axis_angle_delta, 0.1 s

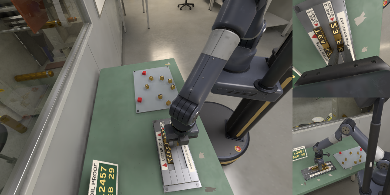R 273 491 41, -1 0 -100, -92 -40 1, 20. Base. Camera 280 733 594, 27 -60 -75, -95 -30 -10

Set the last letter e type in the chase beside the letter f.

position: 0.0 -0.1 -0.8; gripper: 0.0
base: 0.0 0.0 0.0
